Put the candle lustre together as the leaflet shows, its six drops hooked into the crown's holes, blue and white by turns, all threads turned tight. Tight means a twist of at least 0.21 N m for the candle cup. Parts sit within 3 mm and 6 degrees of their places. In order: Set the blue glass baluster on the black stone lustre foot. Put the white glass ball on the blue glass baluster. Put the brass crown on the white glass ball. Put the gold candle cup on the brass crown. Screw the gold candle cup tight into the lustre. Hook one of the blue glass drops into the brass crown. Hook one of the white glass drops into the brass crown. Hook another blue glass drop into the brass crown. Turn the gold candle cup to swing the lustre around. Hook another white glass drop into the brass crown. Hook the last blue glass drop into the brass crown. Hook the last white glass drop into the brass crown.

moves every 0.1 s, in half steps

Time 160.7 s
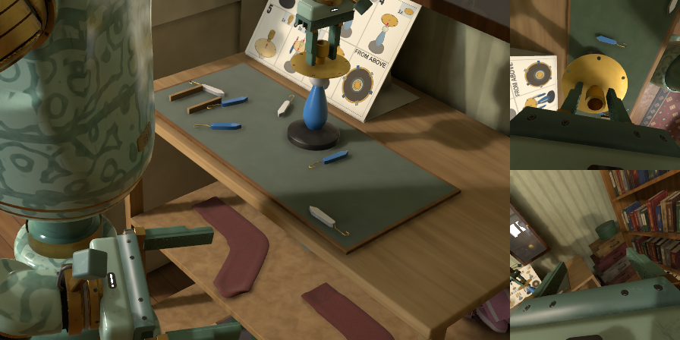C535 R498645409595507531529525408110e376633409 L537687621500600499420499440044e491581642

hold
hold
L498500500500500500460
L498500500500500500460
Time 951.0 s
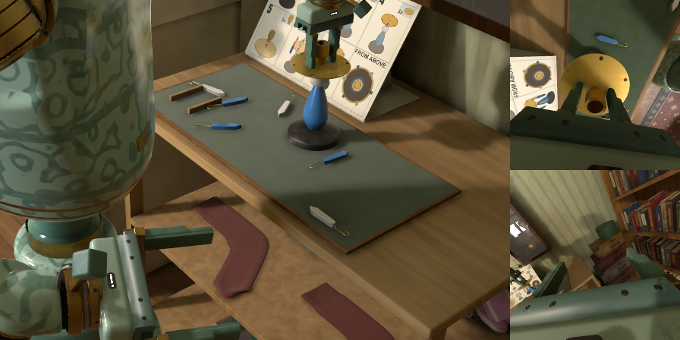C535 R498645409595507531529525408110e376632409 L537689621500600499420500440044e491582642

hold
L500500500500500500460
L500500500500500500460
L500500500500500500460
L500500500500500500490
L500500500500500500490
L500500500500500500490
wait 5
L500502500
hold
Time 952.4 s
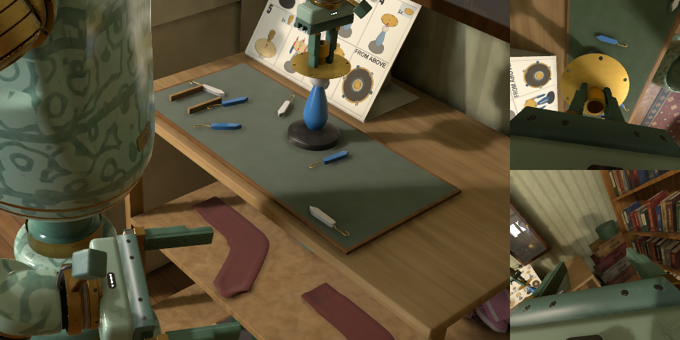C535 R498645409595507531529525408110e376632409 L537689621500600499420500440029e492582642

hold
L500502500498500500515
hold
hold
L500500502
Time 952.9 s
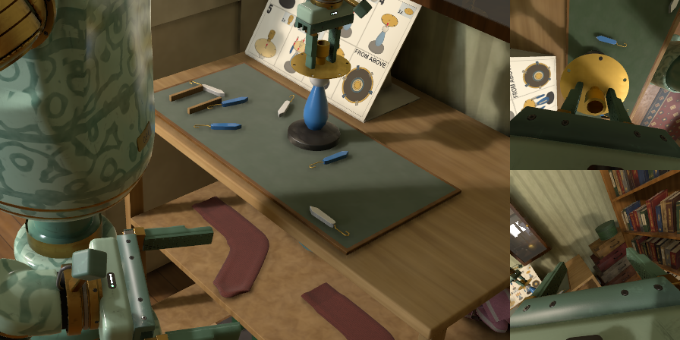C535 R498645409595507531529525408110e376632409 L537689621500600499420499440044e491582642

L500500502500500500460
L500500500500500500460
L498502500500500498470
hold
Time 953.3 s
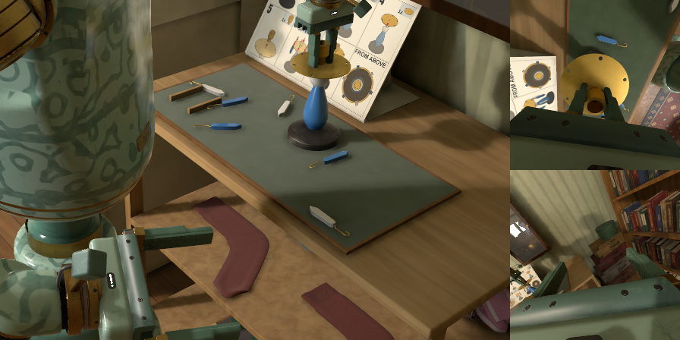C535 R498645409595507531529525408110e376632409 L537689621500600499420500440029e491582643

L500500500500500500500
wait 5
L500502500
hold
hold
L500502500500500500515
hold
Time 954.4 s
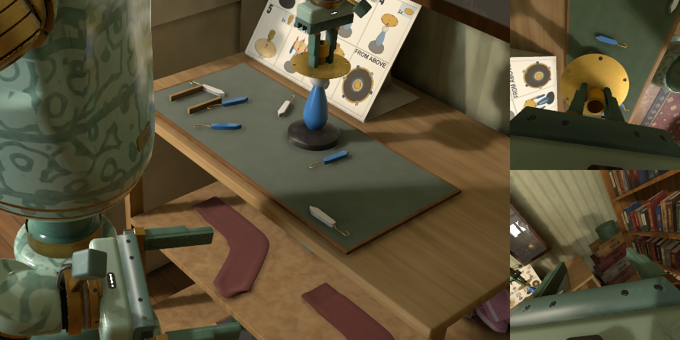C535 R498645409595507531529525408110e376632409 L537689621500600499420499440040e491582643

hold
L498500502
L500500502500500500460
L500500500500500500460
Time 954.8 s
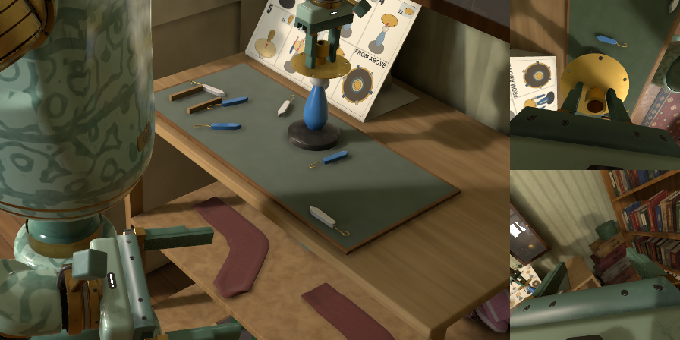C535 R498645409595507531529525408110e376632409 L537689621500600499420500440039e491582643

L500500500500500500461
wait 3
L500502500
hold
hold
L500502500500500500515
